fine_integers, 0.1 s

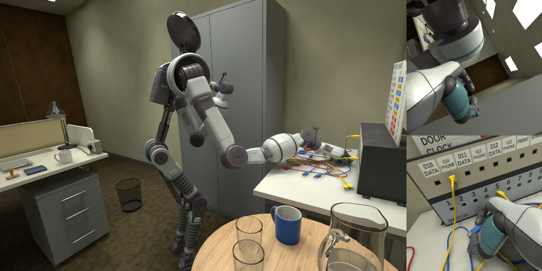R 785 -581 783, 72 -1 -69, 0 -100 1, 12, tips 24 36 132, 26 83 135, 9 54 92. L 314 237 1276, 17 97 18, 98 -18 1, 7, tips 24 -39 133, 26 -78 136, 9 -54 93. Base. Camera -336 -1247 1251, 38 89 -24, 91 -40 -7
78498,-58127,78326,28817,64,12239,1201,2409,3567,13236,2571,8260,13455,882,5355,9199,31365,23735,127573,-11840,-10073,-14374,688,2377,-3864,13303,2646,-7752,13551,885,-5431,9315,0,0,0

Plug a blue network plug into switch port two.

78560,-58194,78212,28843,52,12290,0,2609,5367,12536,2871,6460,12655,881,5267,8886,31399,23692,127579,-11839,-10068,-14372,658,2383,-3868,13302,2644,-7736,13481,886,-5437,9238,1,-12,0
